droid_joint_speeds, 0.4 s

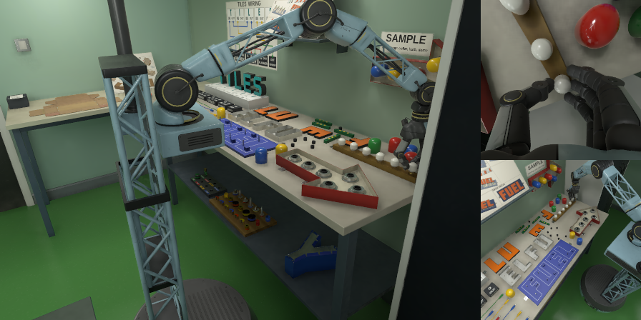R joints 10 64 -17 67 19 52 -9, 864 -270 62, 0 -1 -100, 94 -34 0, 26, tips 0 -23 174, 30 19 176, 0 27 178, -30 18 176. Torso joints 700. Camera -162 -1074 630, 34 84 -42, 92 -39 -4

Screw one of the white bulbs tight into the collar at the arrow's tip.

[0.08, -0.28, 0.13, 0.28, -0.19, -0.04, -0.60, 0.93, 0.000, 0.000, 0.000, 0.000, 0.000, 0.000, 0.000, 0.000, 0.000, 0.000, 0.000, 0.000, 0.000]
